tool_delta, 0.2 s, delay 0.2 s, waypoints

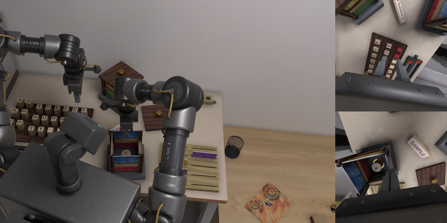R -58 1131 856, 0 100 0, -9 0 100, 2. L -259 1066 969, 0 100 0, 9 0 -100, 28. Base. Camera 1266, 7 76 65, 100 -10 0

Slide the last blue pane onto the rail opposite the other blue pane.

R500500509500500500498 L501501500 B500500500
